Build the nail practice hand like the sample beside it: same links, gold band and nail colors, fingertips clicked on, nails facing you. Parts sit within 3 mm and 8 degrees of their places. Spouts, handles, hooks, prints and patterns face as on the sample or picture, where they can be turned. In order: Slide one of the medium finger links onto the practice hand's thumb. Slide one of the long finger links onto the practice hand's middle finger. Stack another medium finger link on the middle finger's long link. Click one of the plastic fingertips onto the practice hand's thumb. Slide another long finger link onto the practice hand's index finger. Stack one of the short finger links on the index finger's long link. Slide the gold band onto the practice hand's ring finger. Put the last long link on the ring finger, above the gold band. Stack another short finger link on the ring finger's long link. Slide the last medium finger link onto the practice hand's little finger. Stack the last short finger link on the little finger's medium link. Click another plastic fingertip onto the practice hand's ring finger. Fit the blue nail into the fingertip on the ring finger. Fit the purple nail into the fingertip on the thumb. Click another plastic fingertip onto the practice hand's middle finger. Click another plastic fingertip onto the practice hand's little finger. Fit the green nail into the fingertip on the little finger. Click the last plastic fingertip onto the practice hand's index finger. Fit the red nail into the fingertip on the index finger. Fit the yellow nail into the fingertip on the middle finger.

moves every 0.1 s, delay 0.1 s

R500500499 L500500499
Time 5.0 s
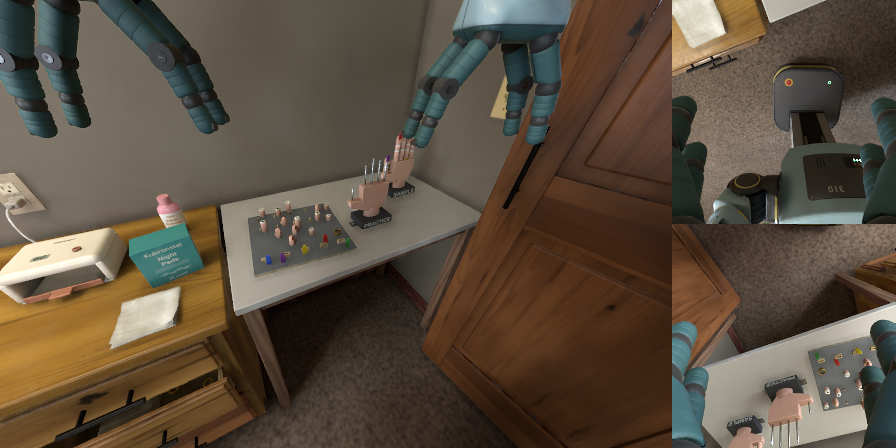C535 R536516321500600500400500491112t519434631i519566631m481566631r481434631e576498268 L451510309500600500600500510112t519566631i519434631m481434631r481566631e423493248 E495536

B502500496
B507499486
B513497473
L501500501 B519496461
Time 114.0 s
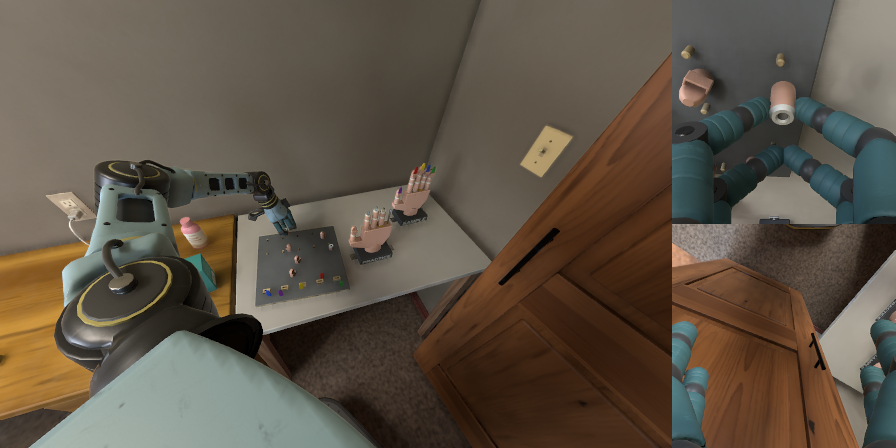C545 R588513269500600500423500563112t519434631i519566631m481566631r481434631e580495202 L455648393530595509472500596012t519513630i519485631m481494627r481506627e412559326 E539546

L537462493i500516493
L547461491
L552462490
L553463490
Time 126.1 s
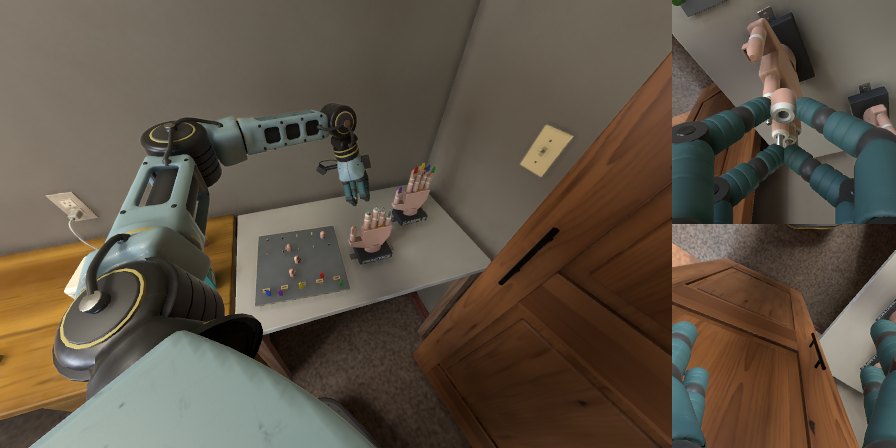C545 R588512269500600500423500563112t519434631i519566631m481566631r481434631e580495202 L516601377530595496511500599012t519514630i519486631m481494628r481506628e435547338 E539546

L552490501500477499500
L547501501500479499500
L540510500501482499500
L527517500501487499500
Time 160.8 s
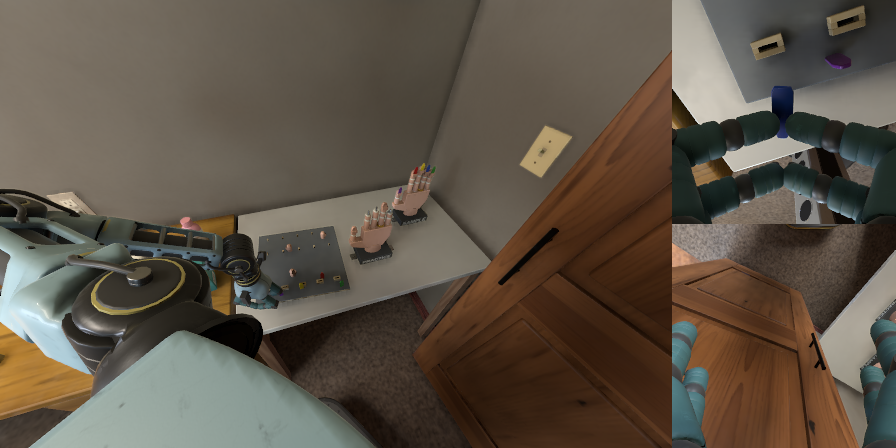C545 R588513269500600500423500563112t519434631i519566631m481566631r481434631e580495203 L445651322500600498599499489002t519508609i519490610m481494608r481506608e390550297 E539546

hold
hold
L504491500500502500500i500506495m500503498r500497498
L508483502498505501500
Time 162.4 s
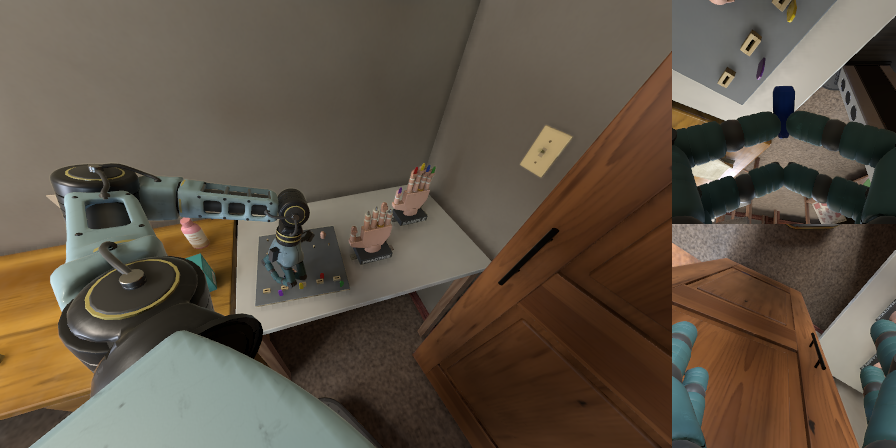C545 R588513269500600500423500563112t519434631i519566631m481566631r481434631e580495202 L462634330476593473575500433002t519509610i519490609m481494608r481506608e405557321 E539546

L519486510493520509500
L519486509493520509500
L520486510494520510500
L520486510494520510500e542501522
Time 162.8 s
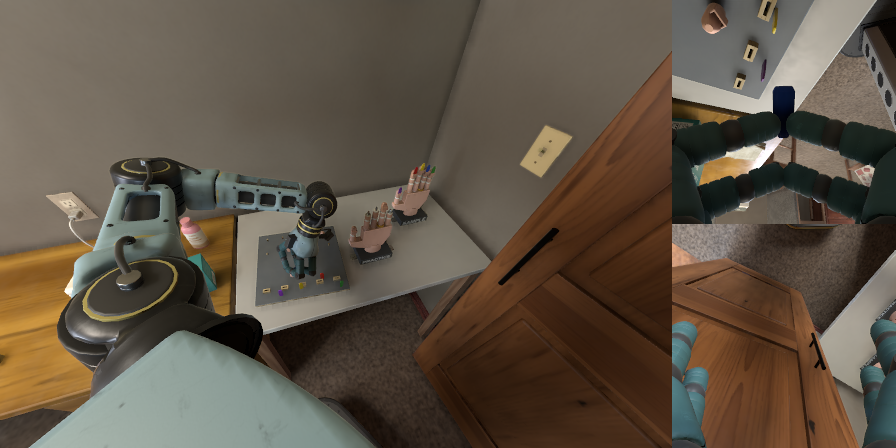C545 R588513269500600500423500563112t519434631i519566631m481566631r481434631e580495202 L468629334460587472556500417002t519509610i519490609m481494608r481506608e417560330 E539546

L520486510495520511500
L520486510496520511500
L520487509496520511500e545491515
L521487509497520511500e547484513
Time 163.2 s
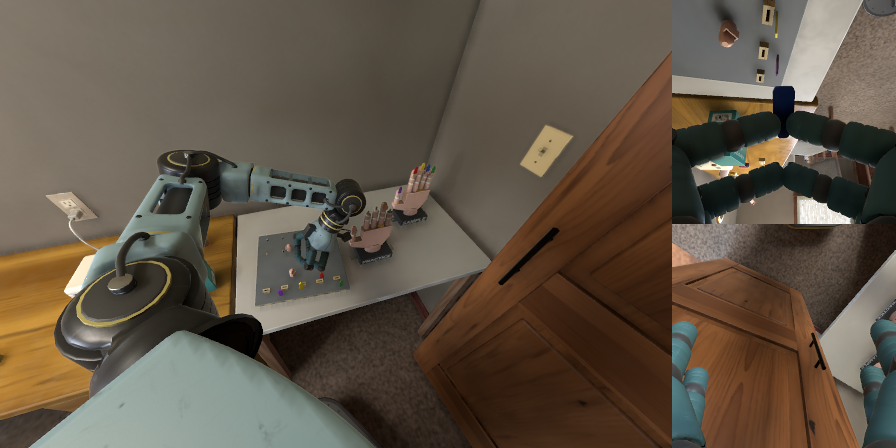C545 R588512269500600500423500563112t519434631i519566631m481566631r481434631e580495202 L474624338443579479535500406002t519509610i519490609m481494608r481506608e431560337 E539546

L521486510498521511500e548480511
L521486511499521511500e547480506
L521486511499520511500t500496496i500504498e547481503
L521486510500520511500e546481500
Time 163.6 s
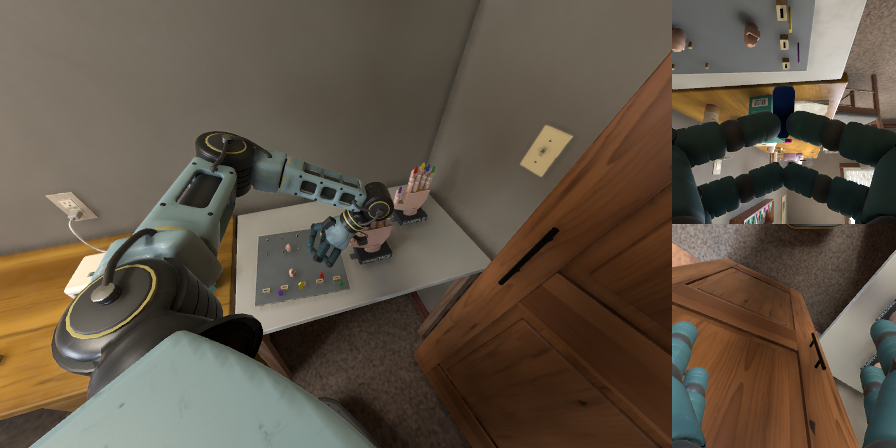C545 R588512269500600500423500563112t519434631i519566631m481566631r481434631e580495202 L481619342429570493510500401002t519509610i519490609m481494608r481506608e447554341 E539546

L521486510501520511500e545480497
L521486510501520512500e545478493
L522486510502520512500e544482491
L522486510502520511500t500497499i500506495e541484489
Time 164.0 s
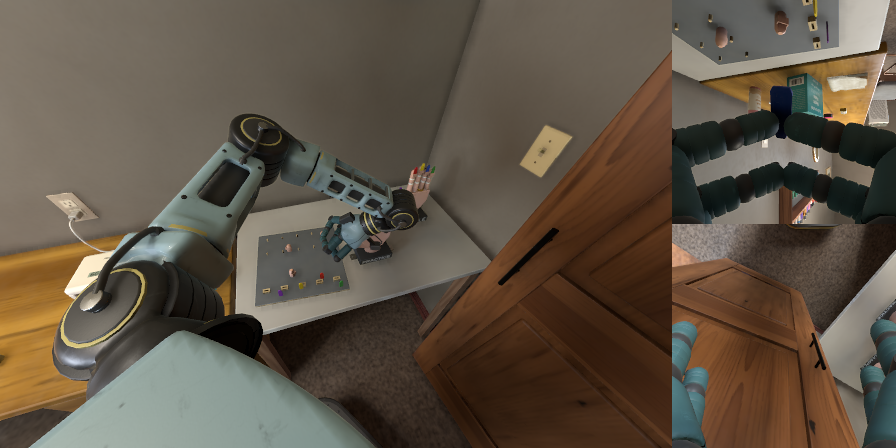C545 R588512269500600500423500563112t519434631i519566631m481566631r481434631e580495202 L489614347420559511486500401002t519508608i519489610m481494608r481506608e462547340 E539546

L523486509503521511500e539485487
L522487509504521511500e537485485
L523486509505521510500e534489485
L523487508505520510500e530491485
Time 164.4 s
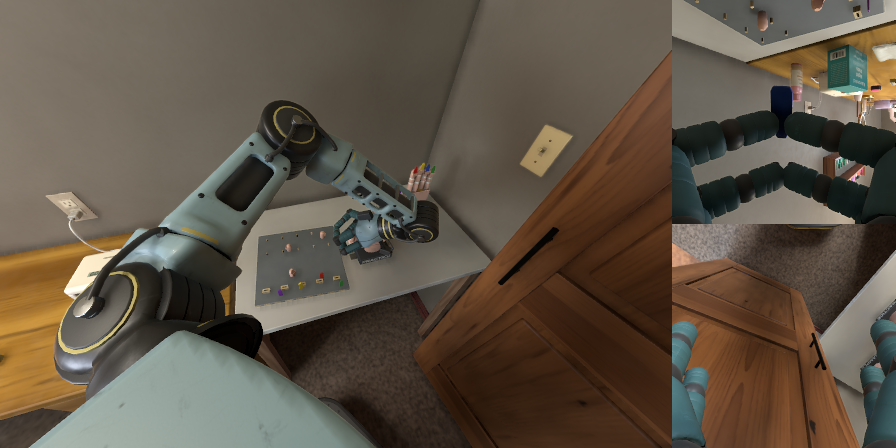C545 R588512269500600500423500563112t519434631i519566631m481566631r481434631e579495202 L497609351418547533462500407002t519508609i519489610m481494608r481506608e476541336 E539546

L523487508506520510500e527493485
L522487508506520510500e525493485
L523487508507521509500e522494486
L523487508507521509500
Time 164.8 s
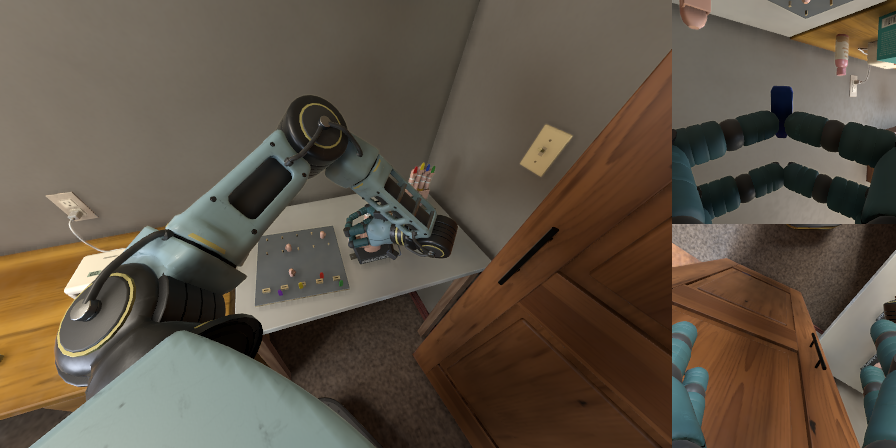C545 R588512269500600500423500563112t519434631i519566631m481566631r481434631e579495202 L505604355424535555441500419002t519508609i519489610m481494608r481506608e486538331 E539546

L523488508508521508500
L523489508509520508500
L523490507509520507500
L523490507509520507500
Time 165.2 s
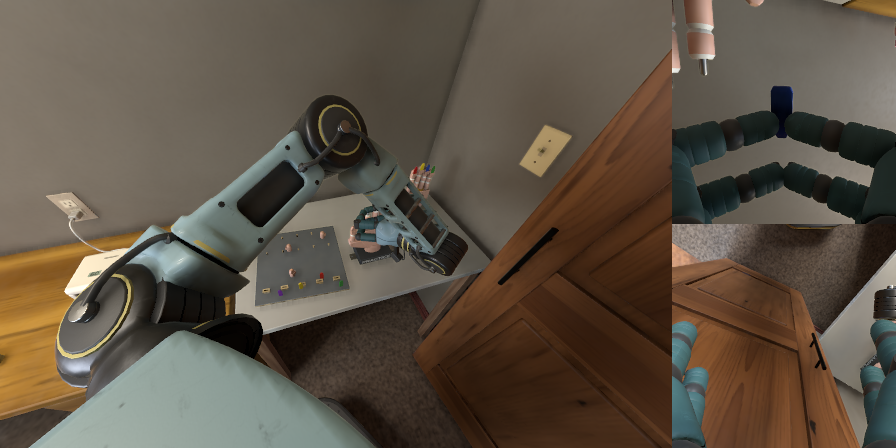C545 R588513269500600500423500563112t519434631i519566631m481566631r481434631e579495202 L514600358437521575423500436002t519508609i519489610m481494608r481506608e492536326 E539546

L524492507510521506500
L525493508510521506500
L527495509510520505500
L530495509510519504500e510507493
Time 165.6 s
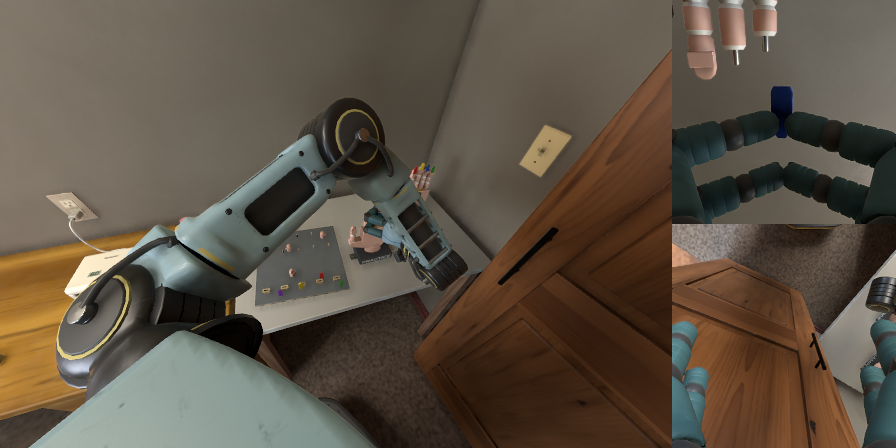C545 R588513269499600500423500563112t519434631i519566631m481566631r481434631e579495202 L523597362457507590410500456002t519508609i519489610m481494608r481506608e497535322 E539546

L529496509508515503500e507509496
L525497508505510502500e506509497
L516498506
hold
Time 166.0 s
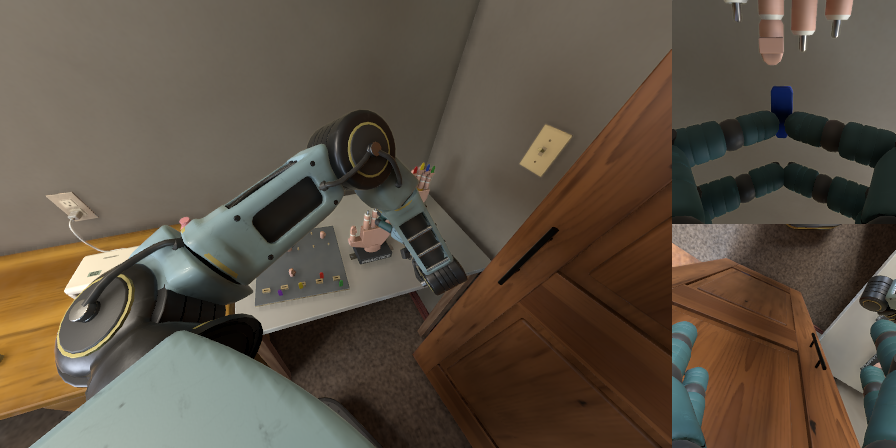C545 R588512269499600500423500563112t519434631i519566631m481566631r481434631e579495202 L533596365472498596404499472002t519508609i519489610m481494608r481506608e500538320 E539546

hold
hold
hold
hold
Lt500498499i500507494
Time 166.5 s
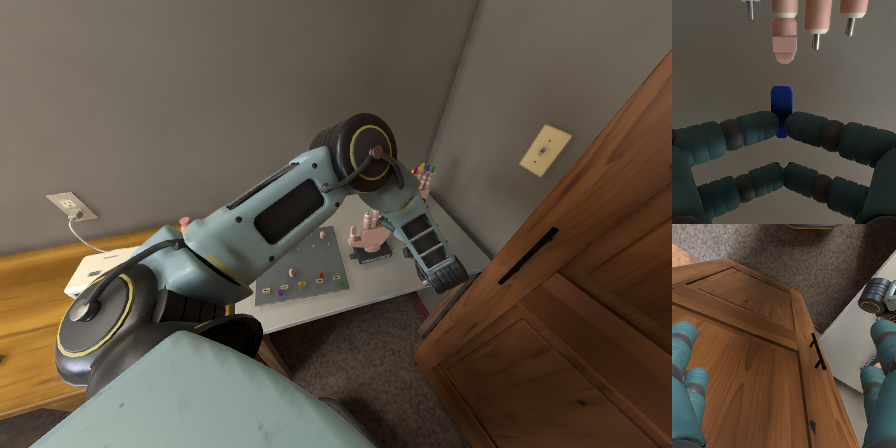C545 R588512269499600500423500563112t519434631i519566631m481566631r481434631e579495202 L535596365472497596404499472002t519508609i519489610m481494608r481506608e501538319 E539546

L497499500
hold
hold
hold
